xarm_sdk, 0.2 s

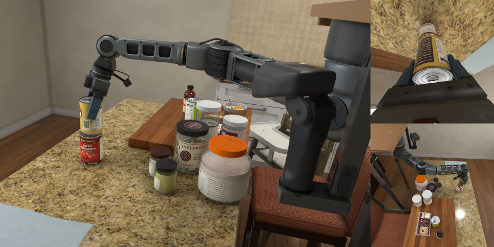R 1016 -226 191, 25 19 -95, -59 80 1, 74. Camera 520 645 548, 18 -91 -37, -97 -22 8
arm.set_servo_cartesian([1015.8, -225.8, 190.6, 179.5, 18.2, -143.7])
arm.set_gripper_position(673)

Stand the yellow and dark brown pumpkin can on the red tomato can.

arm.set_servo_cartesian([1016.0, -226.6, 191.5, 179.5, 18.2, -143.7])
arm.set_gripper_position(497)
